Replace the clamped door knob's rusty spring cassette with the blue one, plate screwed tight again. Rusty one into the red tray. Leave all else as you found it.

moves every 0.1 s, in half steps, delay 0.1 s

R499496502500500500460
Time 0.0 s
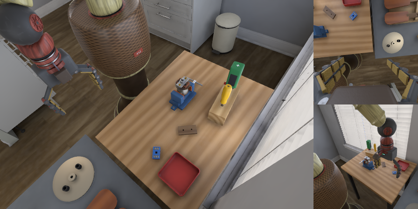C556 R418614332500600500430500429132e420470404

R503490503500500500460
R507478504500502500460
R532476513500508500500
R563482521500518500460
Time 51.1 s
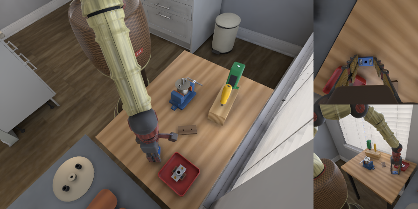C556 R472677305500600500506500600049e453525365

R501470504
R505444510498498499500
R511426525500494500500
R522424547500484500500
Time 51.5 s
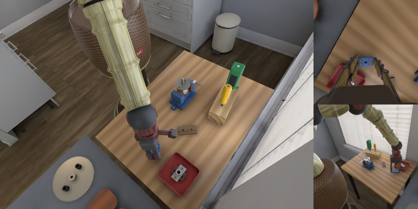C556 R473671306500600500505500600049e453520367

R533434572502472501500
R541446587502464501500
R544450590502464501500
R543454592502464501500
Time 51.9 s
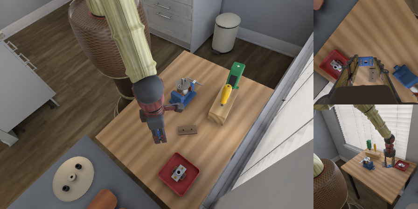C556 R479659317500600499489501599049e456506377

R543454592502464501500
R543454594502464501500
R545452593503464499500
R544452595503464499500
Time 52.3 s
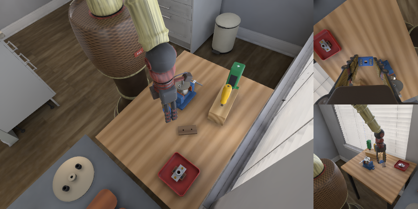C556 R488650336499600499464501593049e460495389

R543452592502464501500
R543454592502464501500
R543458592502464501500
R542472590503466499500
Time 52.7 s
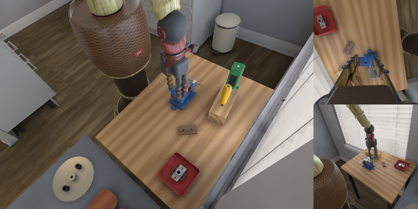C556 R498640356499600499439500580049e463485402

R536486582503470499500
R527496559503478499500
R516498535503486499500
R505498516
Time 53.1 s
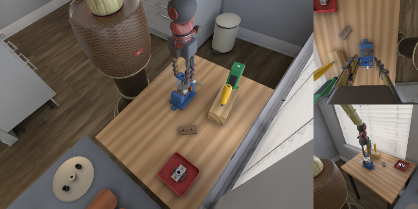C556 R506638371500600499426500567049e467481412

R500498506502498501500
R499498502
hold
hold
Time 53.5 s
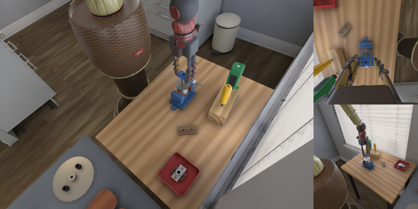C556 R506638372499600500424499565049e467481413

hold
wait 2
R494498498
hold
R494498498
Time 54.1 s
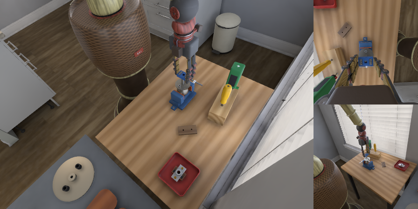C556 R506638372499600500424499565049e467481413

hold
hold
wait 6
R496502501
R494508500
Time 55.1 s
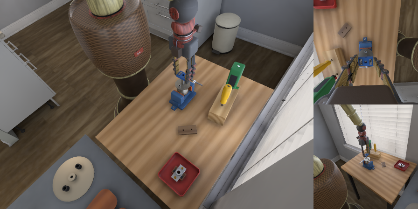C556 R506638372499600500424499565049e467481412

R494514500
R496516499
R498522499
R497528501
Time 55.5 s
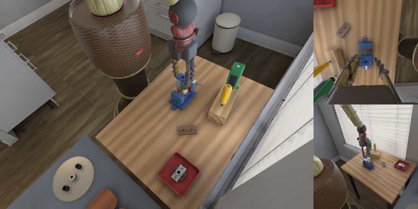C556 R505641372499600500424499566049e468483411

R497530501
R498526499
R497518501
R496510501
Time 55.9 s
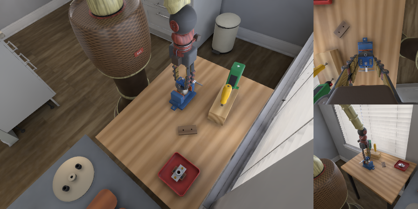C556 R505648372499600500424499565049e471487408

R497502501
hold
hold
hold
hold
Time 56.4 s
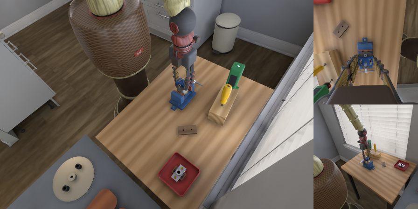C556 R505650372499600500424499565049e472488408

R498498499500500500514
hold
hold
hold
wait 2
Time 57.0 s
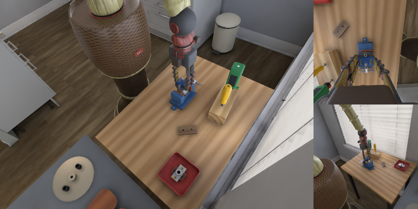C556 R505650372499600500424499565051e472488408

hold
hold
R497490501
R497478501
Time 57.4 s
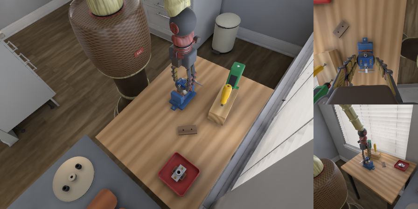C556 R505650372499600500424499565063e472488408

R497456497
R496432492
R494436468501500498476
R491466432
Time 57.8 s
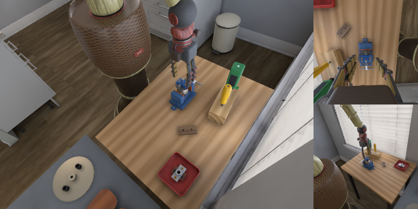C556 R505642371499600500424499565063e468483411

R487502401500500500500
R487522388
R486530390
R486532396
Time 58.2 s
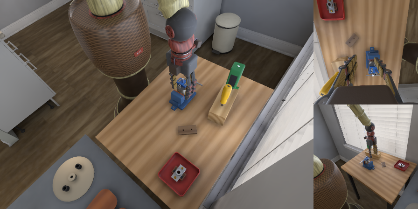C556 R503640354500600501424499565060e466486402

R485530398
R486528396
R486530396
R487532394
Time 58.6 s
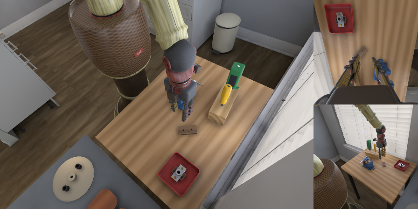C556 R500647333500600501424499565039e466496389

R488534397
R488532395
R488530397
R488530397
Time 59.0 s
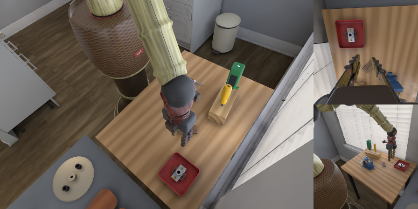C556 R498655308500600501424499565039e465510376

R488528401
R490526408
R492520428496498499500
R496512454
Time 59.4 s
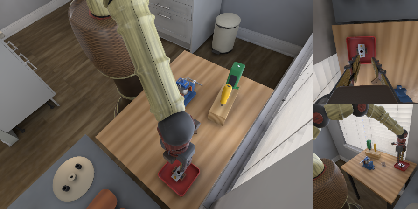C556 R495661288500600501424499565039e463525366

R497504478
R499498491
R501498498
hold
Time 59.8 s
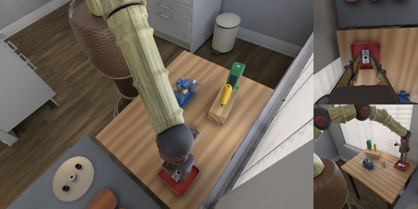C556 R494663283500600500424500565039e462531363

hold
hold
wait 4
R503494505
R502494507
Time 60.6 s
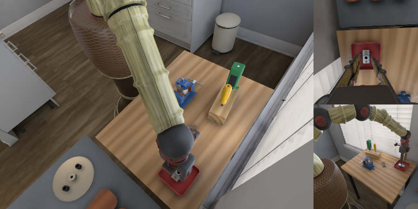C556 R495663283500600500424500565039e462532363

hold
hold
hold
R499508502500502500500
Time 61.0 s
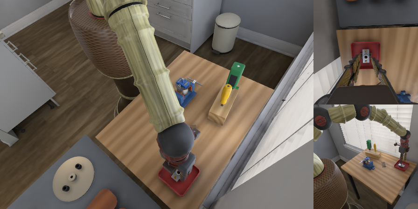C556 R495663283500600500424500565039e462531363

R499522504
R498534506
R498534506500500500500
R498528506
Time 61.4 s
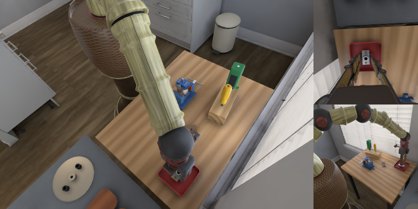C556 R495667283500600500424500565039e463534362

R499520504500500500474
R501508503
R501504504
hold
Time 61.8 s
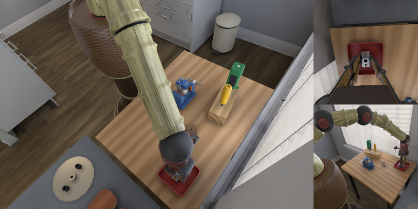C556 R495672284500600500424500565039e463539361

hold
hold
hold
hold
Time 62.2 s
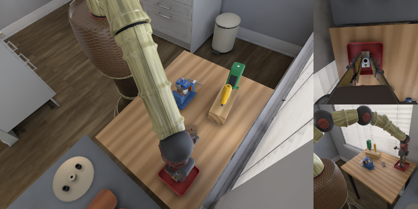C556 R495673284500600500424500565027e463539361

hold
hold
R499482502
R499468502500500500492
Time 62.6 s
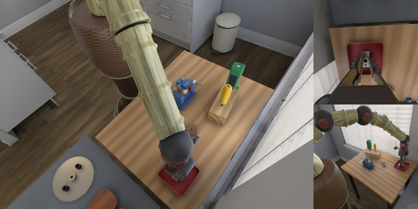C556 R495673284500600500424500565020e463539361

R499450504
R500444513
R503442528
R506450551
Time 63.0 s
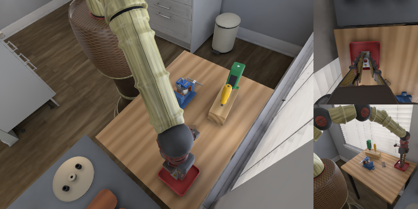C556 R495665284500600500424500565020e462532363

R507458574
R509462587
R511464594
R511464594
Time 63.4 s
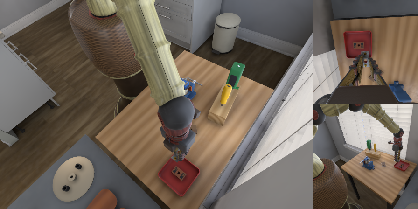C556 R497656299500600499424501565020e463518370

R509466594
R509466594
R509466594
R511466594
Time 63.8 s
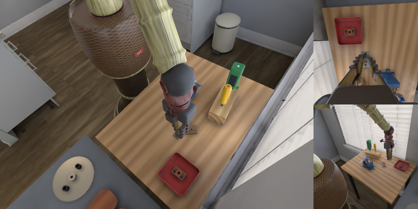C556 R498651316500600500424500565020e464505380

R511466594
R512466592
R510466592
R510466592
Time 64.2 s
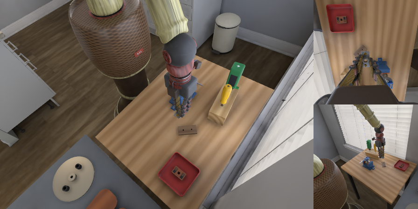C556 R501644337500600499424500565020e465494391

R509466594
R510466592
R510468592
R508472591
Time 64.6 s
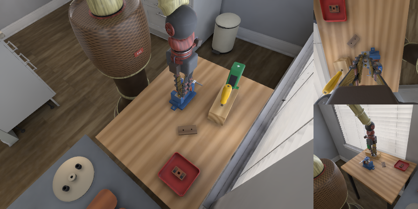C556 R503638353500600499424500565020e465485403

R509482581
R506492565
R503506541
R500514519
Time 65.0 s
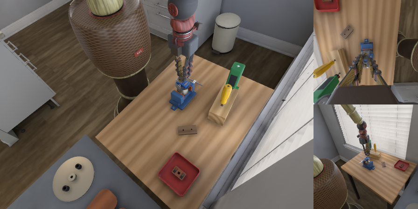C556 R506635371500600500424500565020e465479413

R499512504
R498506499
hold
hold
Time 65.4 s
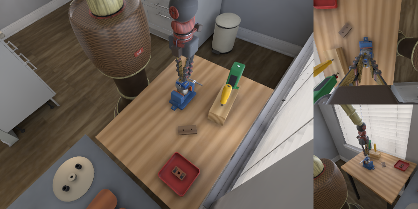C556 R506638372500600500424500565020e467480413

hold
hold
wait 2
R496496501
R494496498
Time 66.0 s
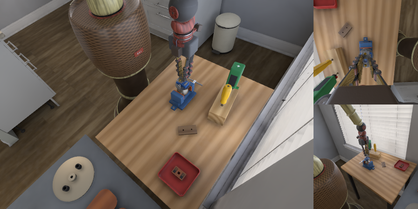C556 R506638372500600500424500565020e467481413

hold
R497498497
hold
hold
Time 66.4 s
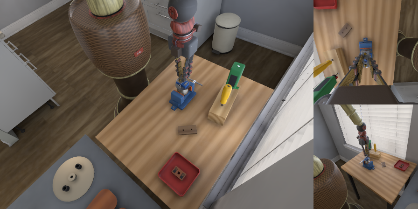C556 R506638371500600500424500565020e466481413

R497496501
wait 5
R496500505
R495502509500498500500
R495510509
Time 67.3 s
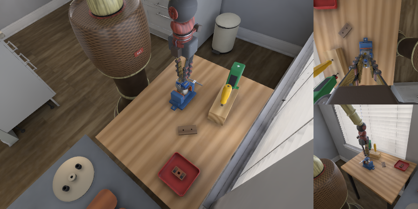C556 R506638372500600500424500565020e467481413

R499516504
R498520499e516516482
R498518499e516514484
Re510510489
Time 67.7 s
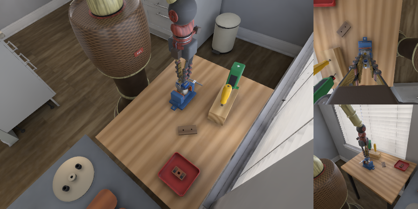C556 R506641373500600500424499565020e468483412

hold
R497496501
hold
hold
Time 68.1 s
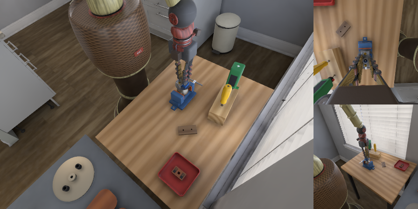C556 R505643373500600500424500565020e469483411

hold
hold
R496500499500498500500
R496502499
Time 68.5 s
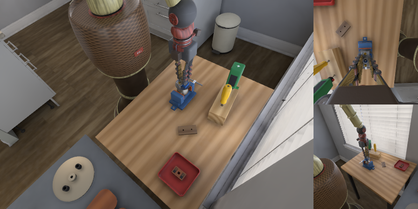C556 R506643373500600500424500565020e469483411

R497504501
R499504502
R497502501
hold
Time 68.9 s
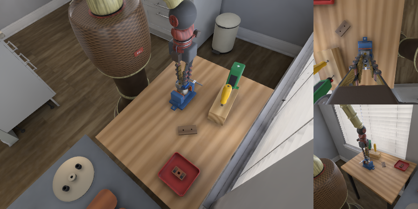C556 R506645373500600500423499564020e470484410

hold
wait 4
R498500499
R498502499
R498504499
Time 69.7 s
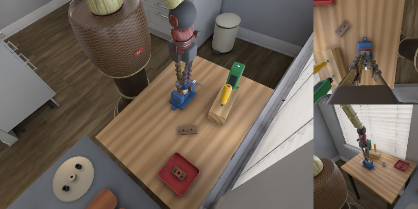C556 R505645373500600500423500564020e470484410

R498504499499500497518
hold
R497498501500500500500
hold
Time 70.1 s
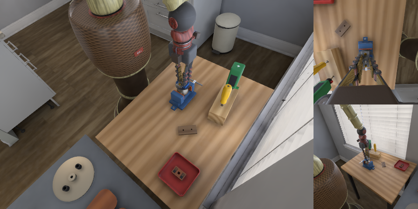C556 R506646372500600500423500564020e470485409

R498498499
hold
hold
hold
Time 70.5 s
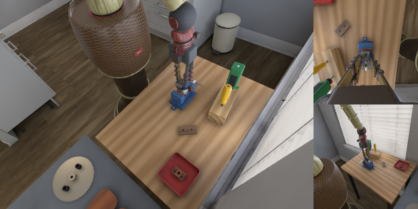C556 R506646372500600500423500564035e470485409

hold
hold
R497486501
R499470502500500500538
R504442499
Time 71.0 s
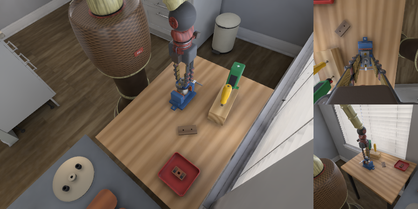C556 R506645372500600500423500564038e470485409

R515422499
R542418495500496500500
R568424493500494500500
R585432490500492500500
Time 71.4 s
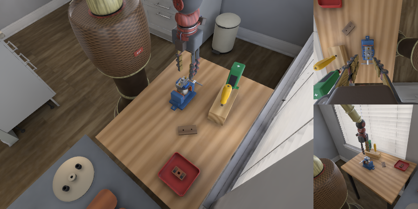C556 R509632372500600500423500563047e467478415

R592436490500492500500
R594442491501492498500
R595448492501494498500
R598454490501494498500
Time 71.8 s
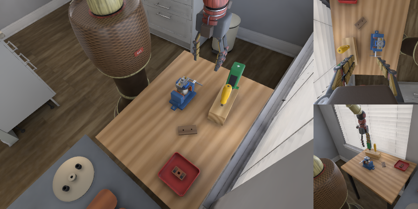C556 R530618370500600500419500558076e471476418

R601462489501492498500
R594468489501492498500
R583476492501494498500
R552492494
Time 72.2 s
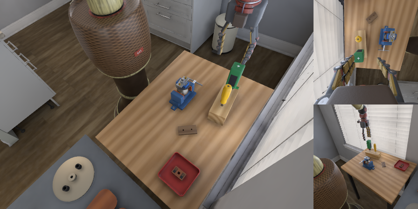C556 R548612368500600500416500555076e480480418

R524506497
R503510499
R498502499
R496500501
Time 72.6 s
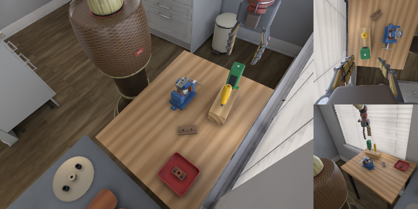C556 R556613367500600500416500554076e484483416

hold
hold
hold
hold
R497508501
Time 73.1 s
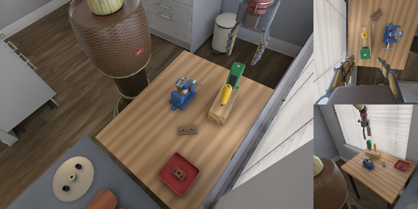C556 R556613367501600500416501554076e485483416

R499522504
R500548506499500502500
R502566507
R501580504
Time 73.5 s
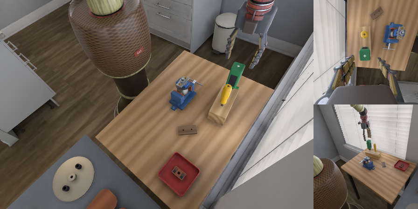C556 R557620368500600500416500554076e487486416

R499584502
R496586501
R495584503
R496576501
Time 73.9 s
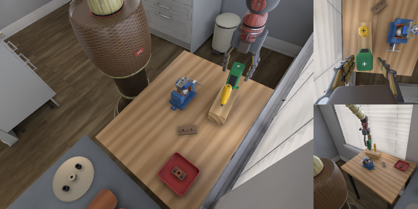C556 R557638368499600500416499554076e493496412

R497568501
R496550501
R496530501499498497480
R494510500
